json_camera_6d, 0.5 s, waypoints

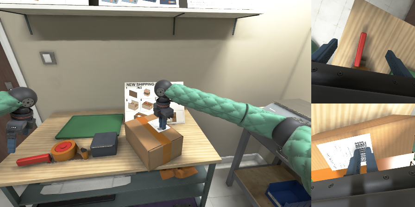R 37 120 751, 0 90 44, 55 37 -75, 13. L -597 162 625, -36 88 30, -31 -42 86, 110. Base. Camera 574, 0 -90 -44
{"right": {"position": [0.037, 0.120, 0.751], "rotation": [0.834, -0.242, 0.495, 0.551, 0.370, -0.748], "gripper": 0.013}, "left": {"position": [-0.597, 0.162, 0.625], "rotation": [-0.882, -0.212, -0.422, -0.309, -0.416, 0.855], "gripper": 0.110}, "base": [0.000, 0.000, 0.000]}

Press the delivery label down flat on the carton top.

{"right": {"position": [0.038, 0.097, 0.737], "rotation": [0.834, -0.239, 0.497, 0.552, 0.364, -0.750], "gripper": 0.013}, "left": {"position": [-0.597, 0.163, 0.625], "rotation": [-0.881, -0.221, -0.418, -0.303, -0.414, 0.858], "gripper": 0.110}, "base": [0.000, 0.000, -0.001]}
